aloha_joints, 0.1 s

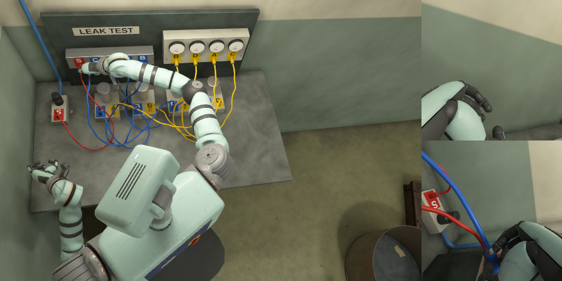R joints 67 45 -55 72 75 -43 -12, 682 -163 225, 52 -11 -85, 52 83 21, 0, tips 14 28 89, 16 49 91, 5 29 66. L joints 10 12 -24 136 6 -101 134, 452 156 222, 74 -44 -52, -51 -86 0, 14, tips 14 -21 90, 14 -59 91, 6 -36 63. Torso joints 339. Base. Camera -125 97 1340, 23 -37 -90, -65 -75 14
[0.175, 0.201, -0.415, 2.371, 0.102, -1.769, 2.346, 0.18, 0.014, -0.021, 0.090, 0.014, -0.059, 0.091, 0.006, -0.036, 0.063, 1.166, 0.785, -0.954, 1.265, 1.314, -0.749, -0.206, 0.00, 0.014, 0.028, 0.089, 0.016, 0.049, 0.091, 0.005, 0.029, 0.066, 0.339, 0.000, 0.000, 0.000]

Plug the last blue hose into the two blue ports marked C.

[0.175, 0.202, -0.415, 2.371, 0.102, -1.769, 2.346, 0.18, 0.013, -0.020, 0.091, 0.013, -0.059, 0.091, 0.006, -0.037, 0.063, 1.165, 0.781, -0.955, 1.256, 1.313, -0.743, -0.213, 0.00, 0.017, 0.043, 0.081, 0.018, 0.033, 0.081, 0.005, 0.029, 0.066, 0.339, 0.000, 0.000, 0.000]
